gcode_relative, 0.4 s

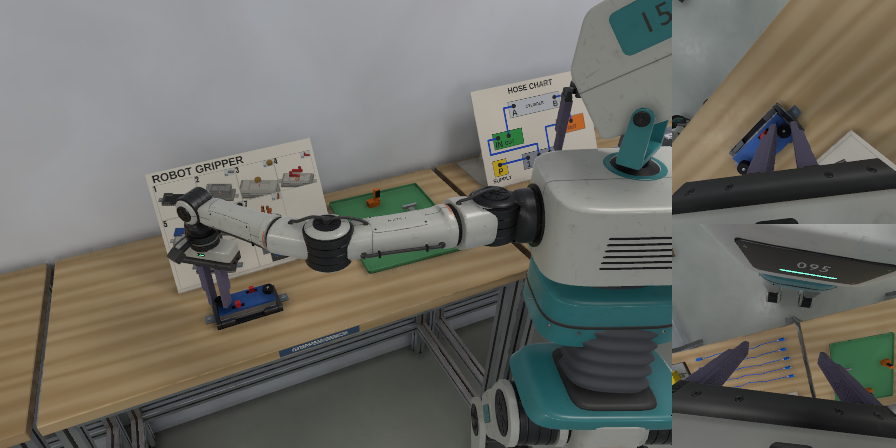R 290 -22 320, 0 0 -100, 0 100 0, 128. L 106 812 54, 0 0 -100, 26 97 0, 25. Base. Camera -736 478 868, 81 5 -59, 3 -100 -5

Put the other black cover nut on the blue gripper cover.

T2 G91 G1 X1.3 Y0.9 Z-0.1 A0.0 B0.0 C-51.4 S15.9
